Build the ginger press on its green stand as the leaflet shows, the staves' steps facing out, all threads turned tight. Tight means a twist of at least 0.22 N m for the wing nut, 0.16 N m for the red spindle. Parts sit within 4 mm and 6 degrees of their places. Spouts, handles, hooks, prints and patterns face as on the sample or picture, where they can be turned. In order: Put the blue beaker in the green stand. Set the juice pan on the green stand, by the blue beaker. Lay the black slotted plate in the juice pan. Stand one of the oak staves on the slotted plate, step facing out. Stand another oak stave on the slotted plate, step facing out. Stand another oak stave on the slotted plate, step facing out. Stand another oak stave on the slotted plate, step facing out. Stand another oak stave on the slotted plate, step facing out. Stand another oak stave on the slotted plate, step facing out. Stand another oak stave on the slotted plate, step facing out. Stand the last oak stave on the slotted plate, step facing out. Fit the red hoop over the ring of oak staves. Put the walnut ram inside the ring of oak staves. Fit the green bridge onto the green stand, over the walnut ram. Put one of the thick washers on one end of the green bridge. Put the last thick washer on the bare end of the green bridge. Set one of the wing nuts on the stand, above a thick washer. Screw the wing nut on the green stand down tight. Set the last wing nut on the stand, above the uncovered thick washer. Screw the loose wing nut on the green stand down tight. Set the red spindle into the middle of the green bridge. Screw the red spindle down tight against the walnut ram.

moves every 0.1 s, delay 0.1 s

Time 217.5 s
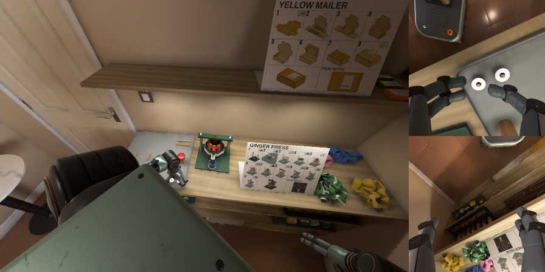C548 R614666254517597519425500566126t500425646i512574647m488574647e558630182 L463699339501600500418501557031t500525630i512477630m488477631e409611288 E541548

L501502503500519500500
L500502503500520500500
L500501503501520500500
L500501503501519500500
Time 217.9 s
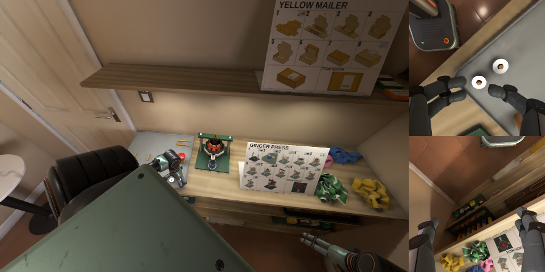C548 R614666254517597519425500566126t500425646i512574647m488574647e558630182 L463700341501600499437501578031t500525630i512477630m488477631e411612289 E541548

L500502503500517500500
L500502502500515500500
L500503501500511500500
L500504500500506500500
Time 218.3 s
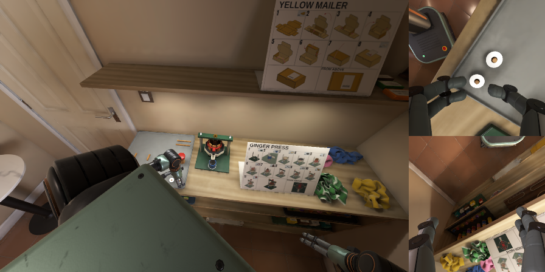C548 R614666254517597519425500566126t500425646i512574647m488574647e558630182 L463701342500600499457501590031t500525630i512477630m488477631e412613289 E541548

L500503499500502500500
L500501499
hold
hold
L501505500
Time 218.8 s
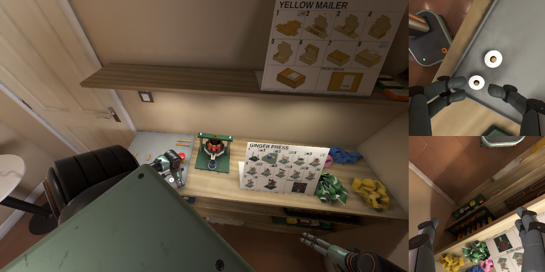C548 R614666254517597519425500566126t500425646i512574647m488574647e558630182 L463703342500600499460501592031t500525630i512477630m488477631e413614289 E541548

L501511500500499500500t500495500i500504500m500504500
L500514500t500494500i500505500m500505500
L499513499m500505500
L500507499t500497500i500505500m500505500
